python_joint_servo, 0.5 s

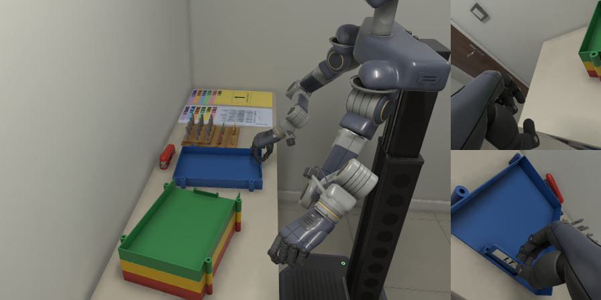R joints 45 43 -119 117 -5 -93 74, 370 -89 57, 7 -18 -98, 100 7 6, 0, tips 16 38 124, 23 54 125, 6 53 125, -10 43 56, -22 42 51. L joints 47 36 35 105 13 -101 -41, 304 600 222, 14 10 -99, -81 -56 -17, 15, tips 17 -26 106, 17 -68 108, 6 -44 74, -10 -40 66, -21 -39 59. Torso joints 673. Base. Camera 383 1202 868, 9 -85 -52, -99 -10 0
right.servo_j([0.792, 0.753, -2.072, 2.034, -0.081, -1.615, 1.291])
right.gripper.move(0.000)
right.move_thumb(0.016, 0.038, 0.124)
right.move_index(0.023, 0.054, 0.125)
right.move_middle(0.006, 0.053, 0.125)
right.move_ring(-0.010, 0.043, 0.056)
right.move_little(-0.022, 0.042, 0.051)
left.servo_j([0.813, 0.629, 0.609, 1.835, 0.231, -1.768, -0.710])
left.gripper.move(0.015)
left.move_thumb(0.017, -0.026, 0.106)
left.move_index(0.017, -0.068, 0.108)
left.move_middle(0.006, -0.044, 0.074)
left.move_ring(-0.010, -0.040, 0.066)
left.move_little(-0.021, -0.039, 0.059)
torso.move(0.673)
base.move(0.000, 0.000, 0.000)

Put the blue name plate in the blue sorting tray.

right.servo_j([0.912, 0.804, -2.146, 2.053, -0.060, -1.430, 1.314])
right.move_thumb(0.017, 0.049, 0.121)
right.move_index(0.022, 0.050, 0.124)
right.move_middle(0.006, 0.046, 0.121)
right.move_little(-0.021, 0.042, 0.051)
left.servo_j([0.813, 0.629, 0.609, 1.834, 0.230, -1.767, -0.710])
left.move_index(0.017, -0.069, 0.108)
left.move_middle(0.006, -0.044, 0.075)
left.move_little(-0.021, -0.039, 0.060)
